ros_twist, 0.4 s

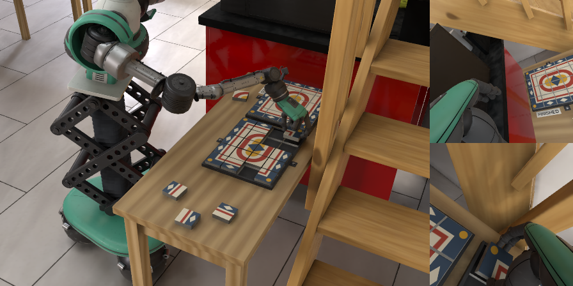R 683 -125 47, 0 0 -100, 94 -33 0, 50, tips 15 13 124, 24 79 125, 7 79 125, -10 43 56, -22 42 51. L 479 275 382, 0 0 -100, -100 0 0, 96, tips 15 12 123, 21 -106 124, 4 -106 125, -13 -107 122, -28 -104 102. Camera 624 -1619 1081, -12 79 -60, 99 15 1

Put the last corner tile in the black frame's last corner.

right_twist: {linear: {x: 0.002, y: -0.001, z: -0.033}, angular: {x: -0.02, y: 0.00, z: -0.03}}
right_gripper: {position: 0.035}
right_thumb: {thumb_x: 0.000, thumb_y: 0.000, thumb_z: 0.000}
right_index: {index_x: 0.000, index_y: 0.000, index_z: 0.000}
right_middle: {middle_x: 0.000, middle_y: 0.000, middle_z: 0.000}
right_ring: {ring_x: 0.000, ring_y: 0.000, ring_z: 0.000}
right_little: {little_x: 0.000, little_y: 0.000, little_z: 0.000}
left_twist: {linear: {x: 0.000, y: 0.000, z: 0.000}, angular: {x: 0.00, y: 0.00, z: 0.00}}
left_gripper: {position: 0.096}
left_thumb: {thumb_x: 0.000, thumb_y: 0.000, thumb_z: 0.000}
left_index: {index_x: 0.000, index_y: 0.000, index_z: 0.000}
left_middle: {middle_x: 0.000, middle_y: 0.000, middle_z: 0.000}
left_ring: {ring_x: 0.000, ring_y: 0.000, ring_z: 0.000}
left_little: {little_x: 0.000, little_y: 0.000, little_z: 0.000}
